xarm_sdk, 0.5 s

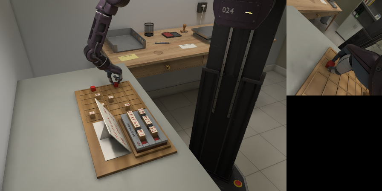R 158 -490 38, -1 0 -100, -82 57 0, 8, tips 12 24 105, 13 54 106, 6 36 62, -8 33 56, -18 33 50. Base. Camera 874 130 591, -70 -44 -56, -54 84 0
arm.set_servo_cartesian([157.9, -489.7, 37.5, 179.7, -0.3, -124.9])
arm.set_gripper_position(86)
arm.move_thumb(12.5, 24.2, 105.1)
arm.move_index(12.7, 53.8, 106.1)
arm.move_middle(5.7, 36.1, 62.1)
arm.move_ring(-8.3, 33.4, 55.7)
arm.move_little(-17.8, 32.8, 49.9)
base.move(0.0, 0.0, 0.0)

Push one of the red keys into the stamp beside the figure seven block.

arm.set_servo_cartesian([158.2, -489.6, 39.6, 179.8, -0.3, -124.9])
arm.set_gripper_position(0)
arm.move_thumb(14.7, 42.0, 98.7)
arm.move_index(16.1, 36.0, 99.3)
arm.move_middle(5.7, 36.3, 57.5)
arm.move_ring(-8.3, 33.4, 52.6)
arm.move_little(-16.9, 33.8, 46.4)
base.move(-0.1, -0.1, 0.0)
